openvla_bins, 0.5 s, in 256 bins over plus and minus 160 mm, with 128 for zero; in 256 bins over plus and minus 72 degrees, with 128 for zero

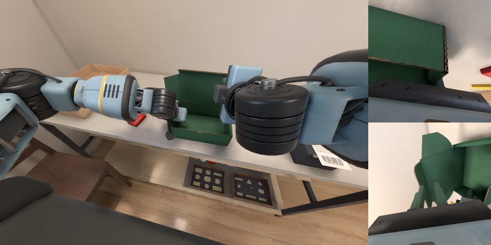R 116 -98 340, 7 -44 90, -7 89 44, 24. L -37 -17 551, 10 16 98, -98 -15 13, 9. Base. Camera 429, 0 -67 -74

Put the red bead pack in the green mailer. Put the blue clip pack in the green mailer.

225 146 165 109 122 138 183 98 97 79 125 129 130 172 128 128 128
